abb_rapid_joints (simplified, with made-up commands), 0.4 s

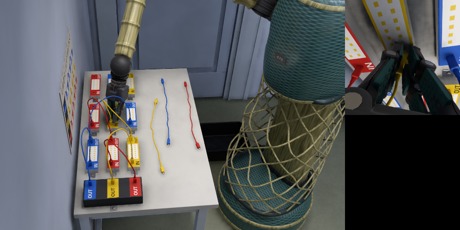R joints 117 42 30 99 -78 -29 14, 810 -312 51, 29 16 -94, -50 86 -1, 11. Torso joints 715. Camera 1385 810 1219, -46 -58 -68, -81 59 4
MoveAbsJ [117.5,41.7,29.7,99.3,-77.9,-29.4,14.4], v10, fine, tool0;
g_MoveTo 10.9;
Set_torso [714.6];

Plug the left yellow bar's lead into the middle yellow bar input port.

MoveAbsJ [115.2,40.6,29.9,97.5,-76.6,-30.1,13.1], v40, fine, tool0;
g_MoveTo 0.0;
Set_torso [713.3];
